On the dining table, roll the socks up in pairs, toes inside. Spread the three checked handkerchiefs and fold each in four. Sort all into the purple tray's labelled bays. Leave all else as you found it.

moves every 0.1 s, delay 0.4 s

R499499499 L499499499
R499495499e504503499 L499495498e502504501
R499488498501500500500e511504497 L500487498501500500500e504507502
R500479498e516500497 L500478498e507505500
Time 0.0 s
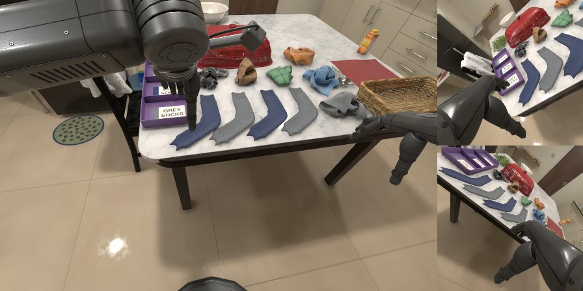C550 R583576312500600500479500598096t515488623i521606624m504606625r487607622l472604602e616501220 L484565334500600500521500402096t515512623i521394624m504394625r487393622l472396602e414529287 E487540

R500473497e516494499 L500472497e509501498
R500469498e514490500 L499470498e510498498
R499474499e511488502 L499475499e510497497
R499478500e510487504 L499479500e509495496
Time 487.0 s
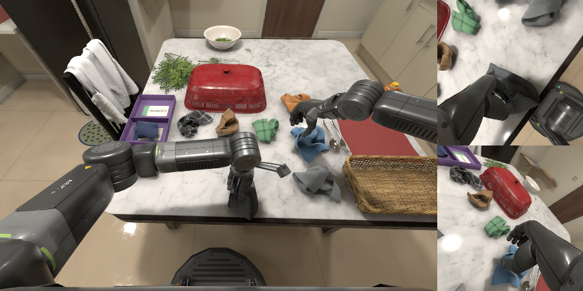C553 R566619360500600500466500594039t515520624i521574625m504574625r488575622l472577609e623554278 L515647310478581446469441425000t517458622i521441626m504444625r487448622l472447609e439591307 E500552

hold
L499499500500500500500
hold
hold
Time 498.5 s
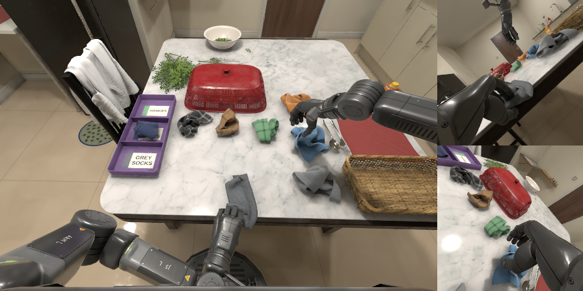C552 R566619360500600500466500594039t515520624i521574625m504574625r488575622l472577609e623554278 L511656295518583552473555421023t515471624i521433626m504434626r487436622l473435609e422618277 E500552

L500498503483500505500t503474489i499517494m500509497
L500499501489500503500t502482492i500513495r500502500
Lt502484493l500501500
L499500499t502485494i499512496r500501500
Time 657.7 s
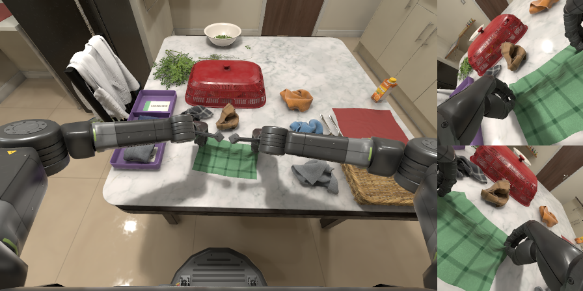C553 R532644355500600500510500600000t516546621i522556625m505555624r487551622l472553610e600577297 L482644363500600499477499403000t516453621i522442625m504446623r487447622l472445609e407573307 E500552

R500476490 L499476488500499500500
R500476488500499500500 L499476486500499500500
R500475486500498500500 L500475483500498500500
R500474484500497500500 L500474479500497500500
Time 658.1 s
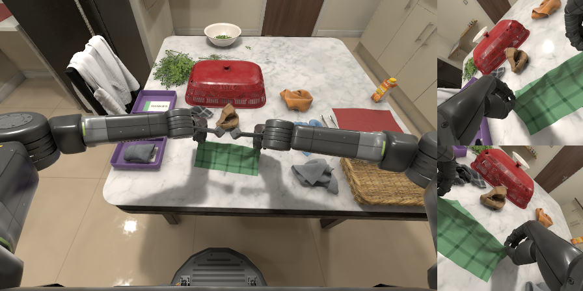C553 R532636352500600500509500600000t516546621i522556625m505555624r487551622l472553610e602573297 L482637360500600499478499402000t516453621i522442625m504446623r487447622l472445609e405570307 E500552

R501474481500496500500 L500474475499496500500e494487500
R500476479500496500500e509486496 L500476473499497500500e495487500
R500479478500497500500 L499479472500497500500
R500483478500497500500 L500483472500497500500
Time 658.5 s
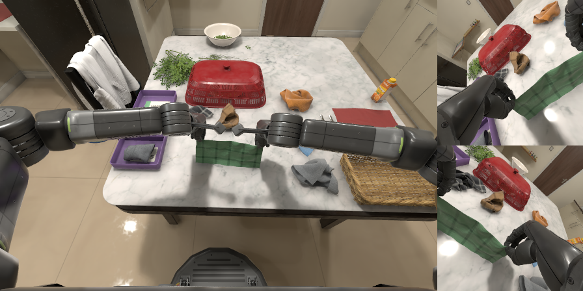C553 R533625346500600500506500600000t515546621i522556625m505555624r487551622l472553610e606568295 L482625353500600500481500402000t516453621i522442625m504446623r487447622l472445609e401565306 E500552

R500489478499497500500 L500489472500497500500
R499492478 L500492473500497501500
R499494478500498500500 L499494473
R500495477500497500500 L500495473499498500500e501499501
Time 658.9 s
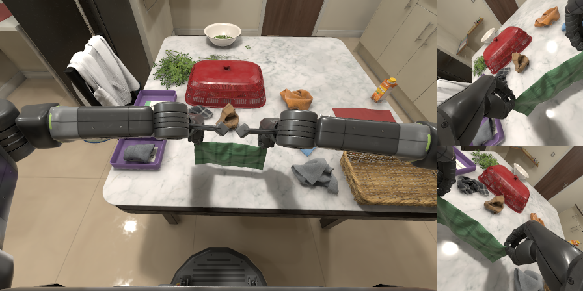C553 R533617339500600500502500600000t515546621i522556625m505555624r487551622l472553610e609564294 L481618343500600500485500401000t516453621i522442625m504446623r487447622l472445609e399561306 E500552

R500497476500497500500 L500497472499498500500e501500501
R500498480 L500498478500498500500e503500502
L500499488
R499499497 L500499496
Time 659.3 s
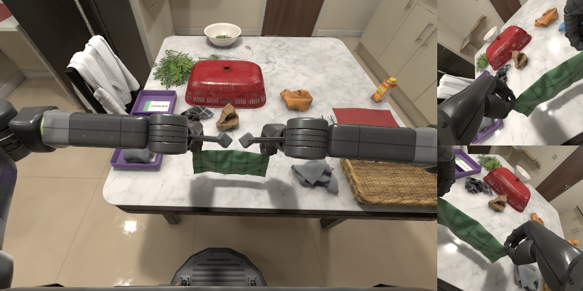C553 R533614329500600500497500600000t515546621i522556625m505555624r487551622l472553610e612563291 L481614331500600499489499401000t516453621i522442625m504446623r487447622l472445609e399561306 E500552

hold
hold
hold
hold
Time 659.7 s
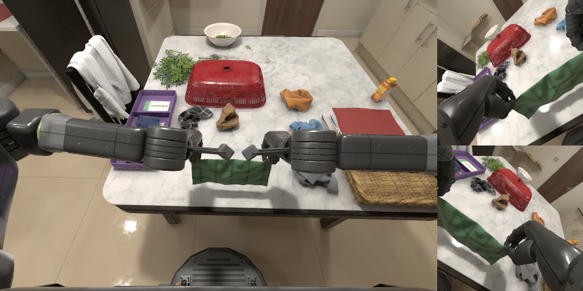C553 R533614324500600500496500600000t515546621i522556625m505555624r487551622l472553610e613564290 L481614325500600500491500400000t516453621i522442625m504446623r487447622l472445609e400561306 E500552

hold
hold
hold
hold
